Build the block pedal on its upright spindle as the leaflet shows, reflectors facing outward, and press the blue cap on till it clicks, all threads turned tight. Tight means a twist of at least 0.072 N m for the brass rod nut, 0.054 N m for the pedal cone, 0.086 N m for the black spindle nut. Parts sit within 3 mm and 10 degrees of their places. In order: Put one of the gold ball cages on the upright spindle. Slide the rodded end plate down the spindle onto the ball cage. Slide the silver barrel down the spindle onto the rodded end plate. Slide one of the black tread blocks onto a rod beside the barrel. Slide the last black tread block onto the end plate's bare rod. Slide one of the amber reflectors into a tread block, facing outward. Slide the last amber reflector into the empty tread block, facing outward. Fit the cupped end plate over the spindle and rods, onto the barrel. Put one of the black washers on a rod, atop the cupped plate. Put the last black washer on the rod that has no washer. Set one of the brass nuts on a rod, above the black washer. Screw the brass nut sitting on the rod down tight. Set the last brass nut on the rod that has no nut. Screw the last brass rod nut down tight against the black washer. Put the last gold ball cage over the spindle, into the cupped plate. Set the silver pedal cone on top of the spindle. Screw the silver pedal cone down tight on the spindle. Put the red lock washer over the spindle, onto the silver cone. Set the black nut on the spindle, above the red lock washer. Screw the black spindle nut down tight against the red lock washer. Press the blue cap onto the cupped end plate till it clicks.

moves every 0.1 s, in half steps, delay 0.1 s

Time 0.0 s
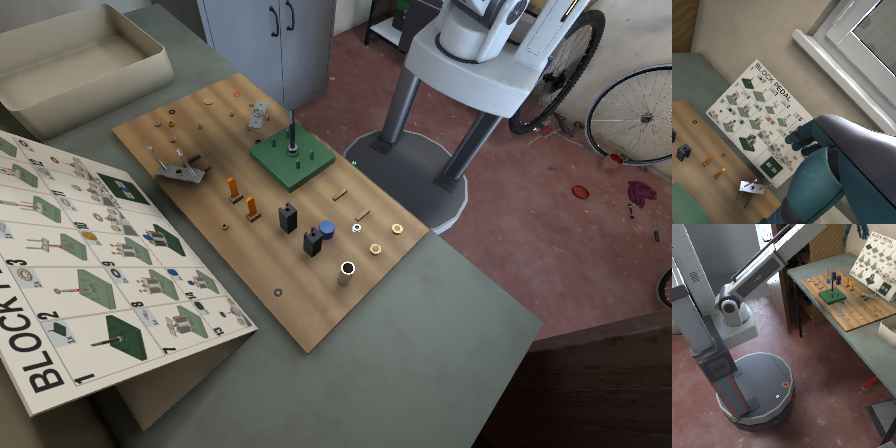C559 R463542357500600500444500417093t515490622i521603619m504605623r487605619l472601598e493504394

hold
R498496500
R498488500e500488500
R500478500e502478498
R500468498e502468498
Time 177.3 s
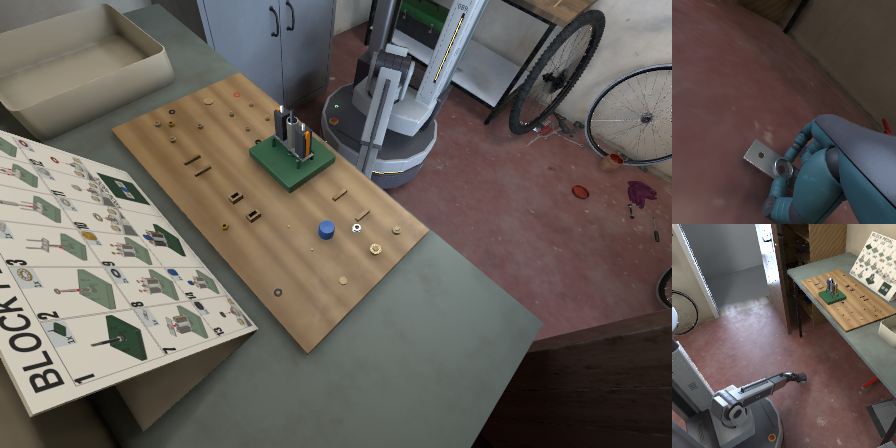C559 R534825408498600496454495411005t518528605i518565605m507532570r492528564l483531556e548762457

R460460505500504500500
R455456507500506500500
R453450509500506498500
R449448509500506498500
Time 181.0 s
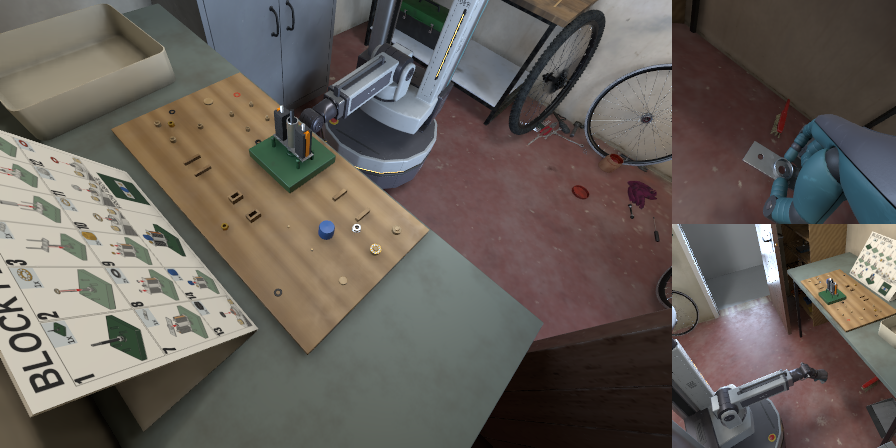C559 R480742443505600494431499428005t517528604i518565605m507532570r492529563l483531556e510691486

R500458500e500456500
R500450500e498450500
R500444500e498446500
R500446500e498446500
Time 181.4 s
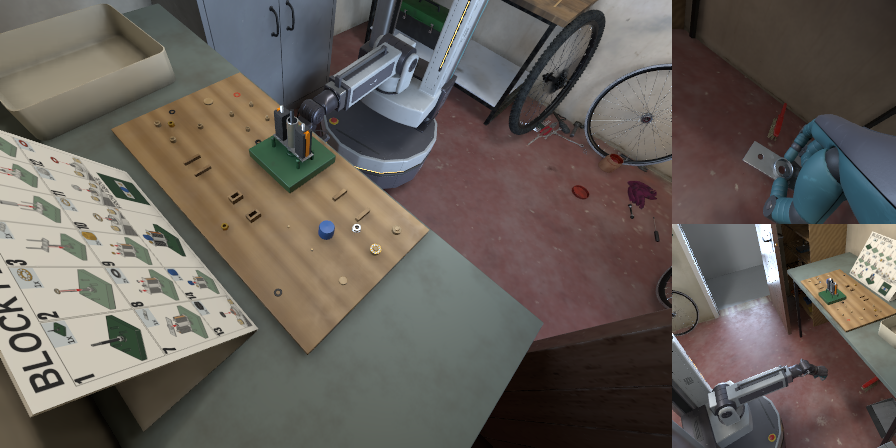C559 R480731443505600494431499428005t517528604i518565605m507532570r492529563l483531556e510681486

R498450500e498450498
R498452500e498452498
R500454500e498454498
R500460500e498458498
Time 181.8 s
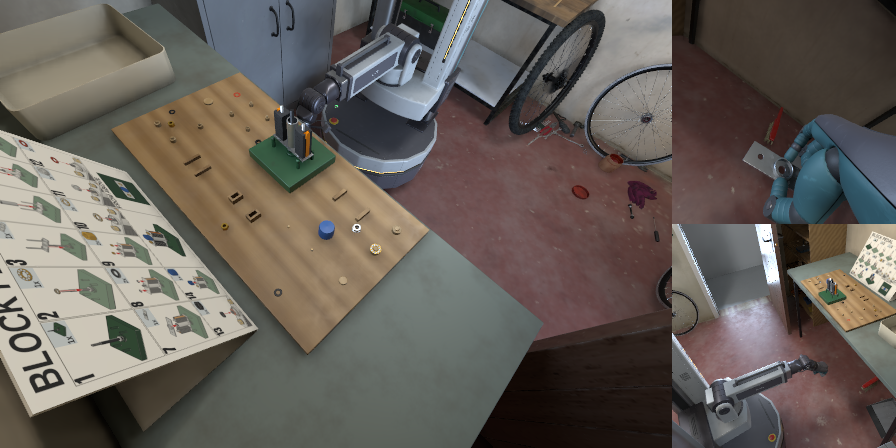C559 R480721443505600495431499428005t517528604i518565605m507532570r492529563l483531556e510671487

R498460500e498458498
R498454500e498452498
R500450500e498450498
R500454498e500454498
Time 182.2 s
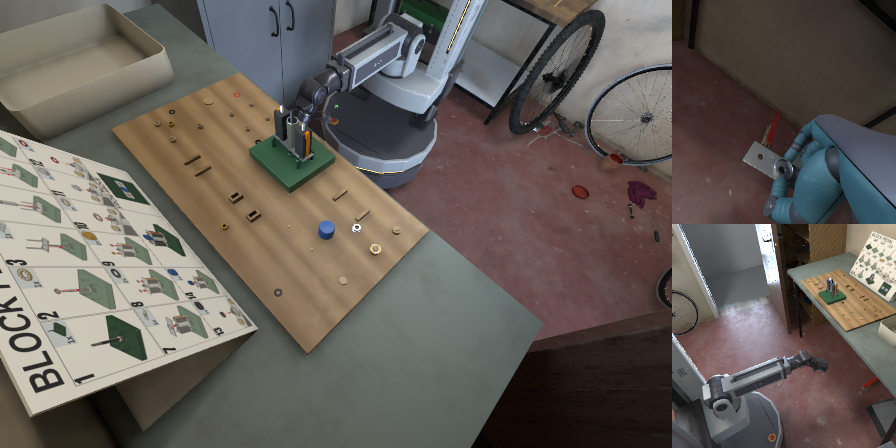C559 R480711443505600494431499428005t517528604i518565605m507532570r492529563l483531556e510661487

R500456498e498456498
R498458500e498458500
R498458500e498458500
R500460500e498458500
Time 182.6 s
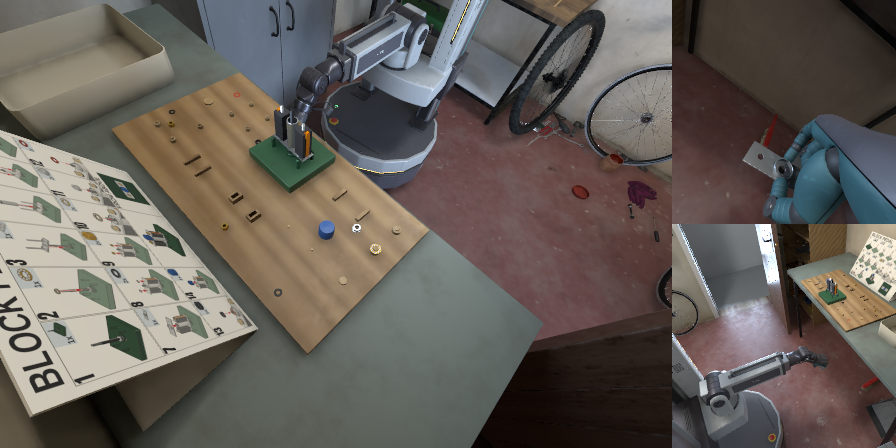C559 R480702443505600494431499428005t517528604i518565605m507532570r492529563l483531556e510652486

R500456500e500456500
R498460500e498458500
R498458500e498458498
R500462500e498460500
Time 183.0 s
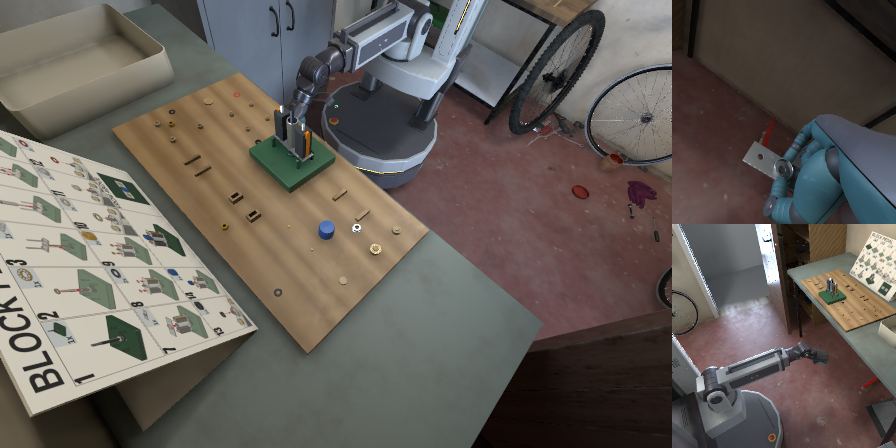C559 R480693443505600494431499428005t517528604i518565605m507532570r492529563l483531556e510643486

R500458500e500458500
R500458500e498456498
R498456500e498456498
R498458500e498458498
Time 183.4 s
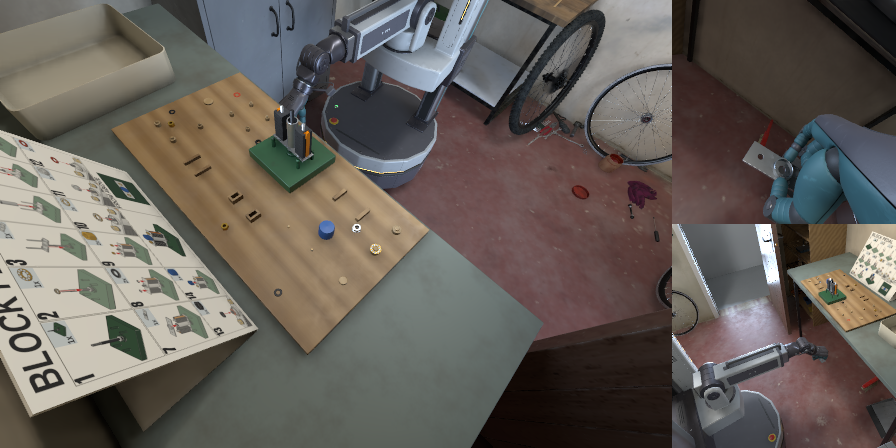C559 R480684443505600494431499428005t517528604i518565605m507532570r492529563l483531556e510634487

R498460500e498460498
R500462498e498460498
R500460498e498458498
R500456500e498454500
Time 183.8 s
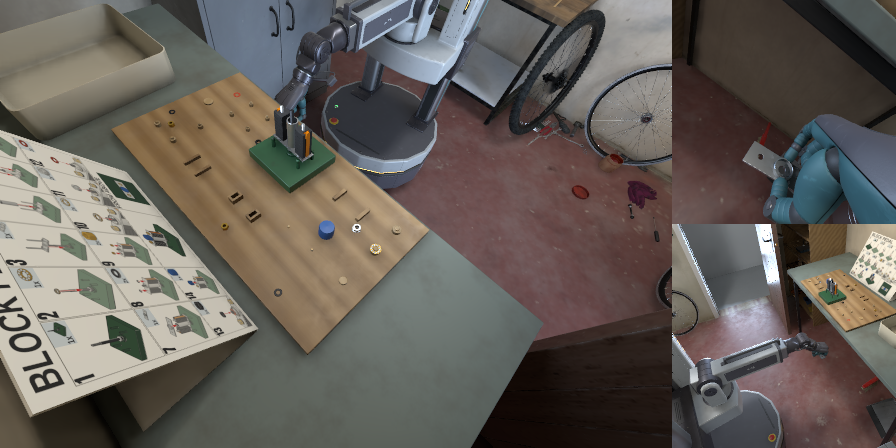C559 R480676442505600494431499428005t517528604i518565605m507532570r492529563l483531556e510625486

R498452500e498452500
R498454500e498454500
R498458500e498456500
R500456500e498456500
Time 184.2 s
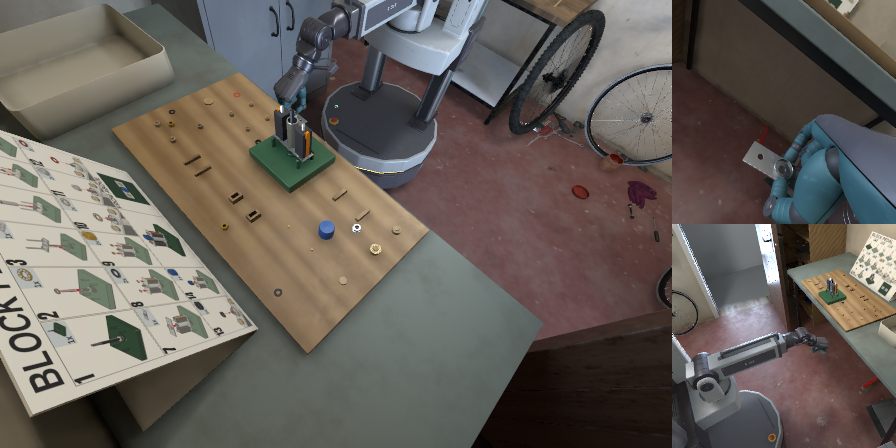C559 R480666443505600494431499428005t517528604i518565605m507532570r492529563l483531556e510616486

R500458500e498456500
R498458500e498456498
R498454500e498454498
R498456500e498456498
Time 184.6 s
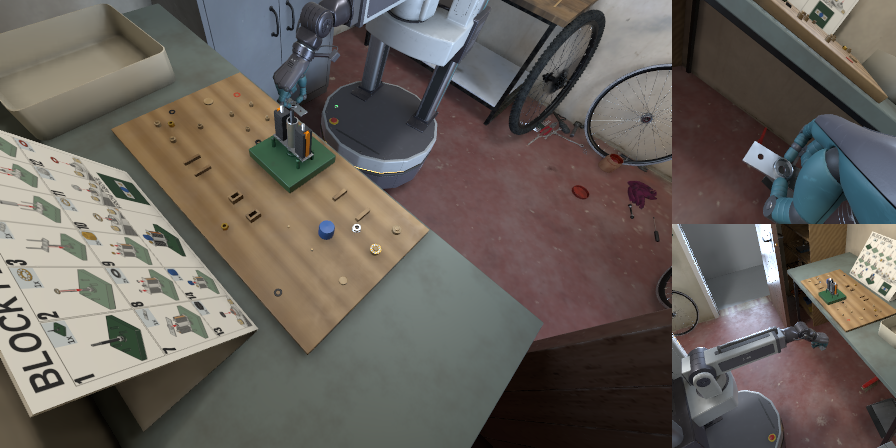C559 R480657443505600494431499428005t517528604i518565605m507532570r492529563l483531556e510606486

R500462500e498460498
R500466498e498464498
R498472498e498470498
R498480500e498478500
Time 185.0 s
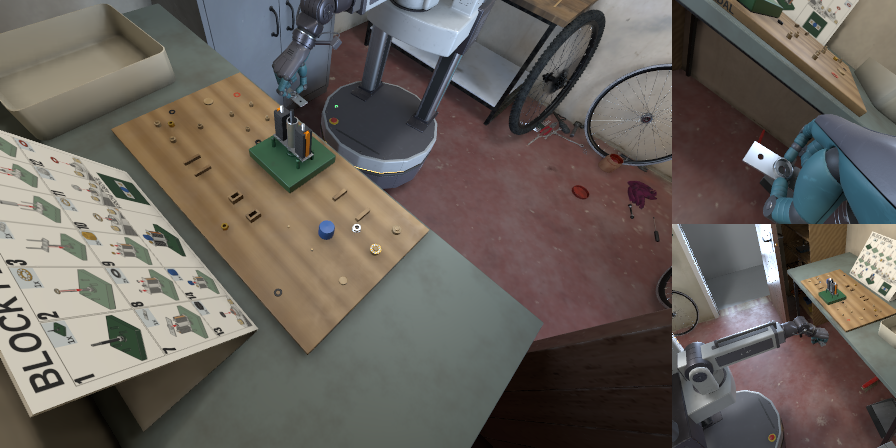C559 R480650442505600494431499428005t517528604i518565605m507532570r492529563l483531556e510599486

R498486500
R500492500
hold
hold
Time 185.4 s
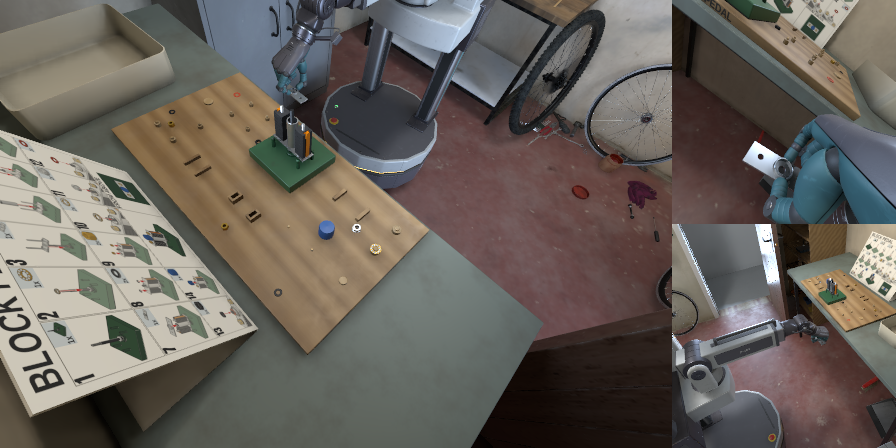C559 R480648443505600494431499428005t517528604i518565605m507532570r492529563l483531556e510597486

R498500500
Ri501494498
hold
R498496500e498494500
R498488500
R500480500e500478498
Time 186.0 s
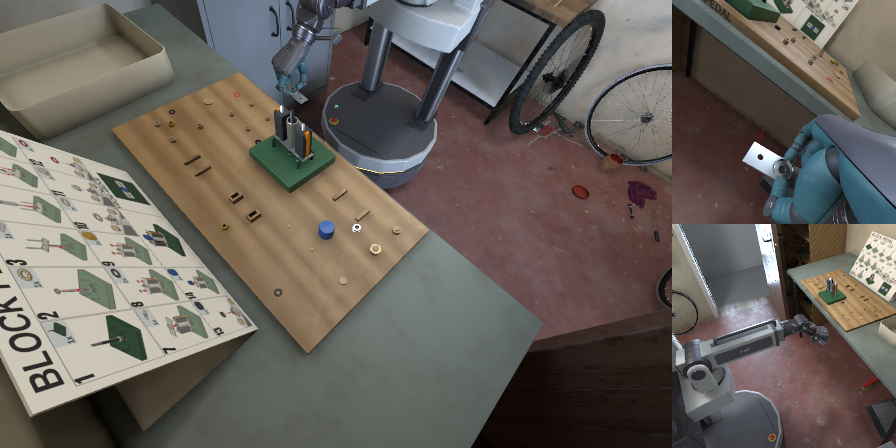C559 R480647443505600494431499428005t517529604i518566605m507532570r492529563l483531556e510596486

R500470500e500470498
R498460500e498460498
R498454500e498454498
R498444498e498446498
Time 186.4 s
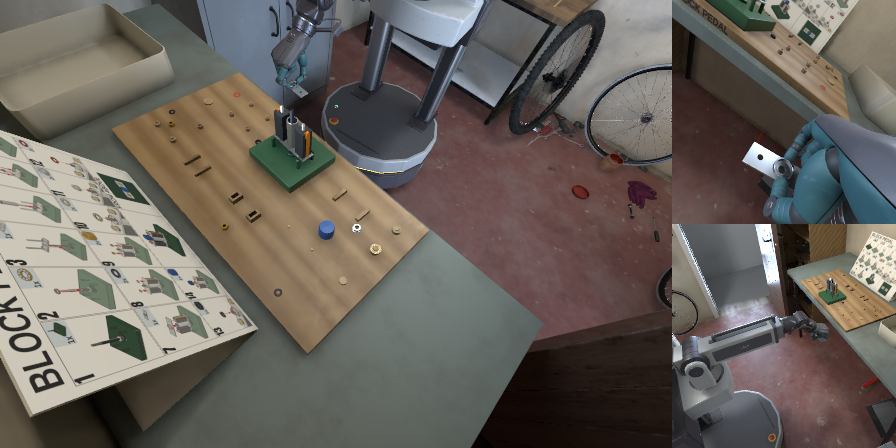C559 R480640443505600495431499428005t517529604i518566605m507532570r492529563l483531556e510588487

R500452498e498452498
R500456500e500454500
R498454500e498454500
R498456500e498456500
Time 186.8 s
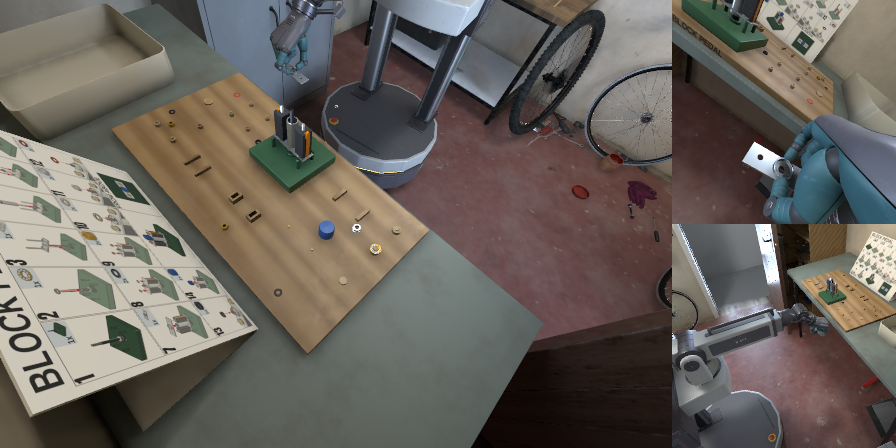C559 R480630443505600495431499428005t517529604i518566605m507532570r492529563l483531556e510578486

R498458500e498456500
R498458500e498456500
R498454500e498452498
R500454500e500454498
